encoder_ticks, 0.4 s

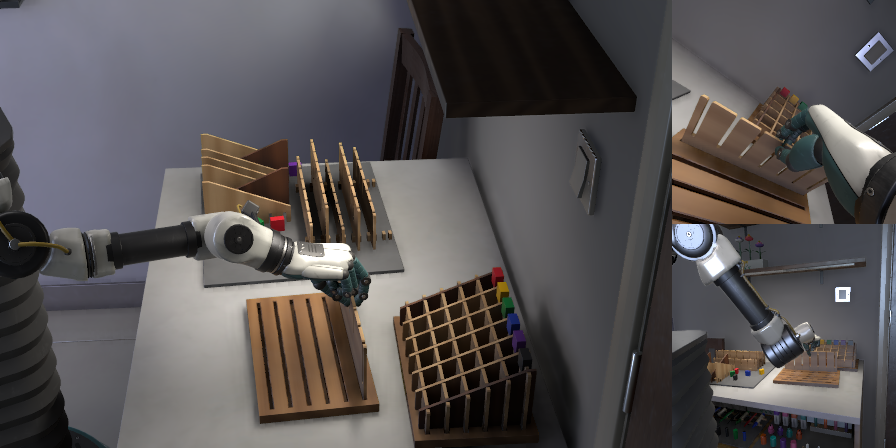R joints 8 33 77 6 -29 31, 538 -519 110, 38 -14 -92, 85 -34 40, 0, tips 16 41 123, 26 54 125, 6 55 125, -10 43 56, -22 42 51. Torso joints 442. Base. Camera -88 -1683 1067, 39 75 -53, 88 -47 -1
2141,2418,2920,2119,1715,2399,0,16,41,123,26,54,125,6,55,125,-10,43,56,-22,42,51,442,0,0,2048

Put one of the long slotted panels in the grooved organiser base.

2138,2418,2924,2125,1698,2394,3,15,37,123,26,57,126,6,58,125,-11,43,56,-21,41,52,442,0,0,2048
